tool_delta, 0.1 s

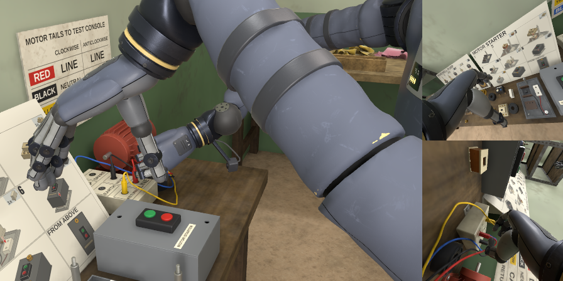R -156 417 813, -84 47 27, -31 -2 -95, 8, tips 18 30 107, 18 64 108, 6 43 74, -10 40 66, -22 39 59. L -114 208 401, 0 100 0, 100 0 -3, 96, tips 15 12 123, 21 -106 124, 4 -106 125, -13 -107 122, -28 -104 102. Base. Camera 1275, 0 39 92, 100 -1 0

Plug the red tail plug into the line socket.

R491499474500504500507t499492501i498509500m500500500r500500500l500500500 L500500500 B500500500
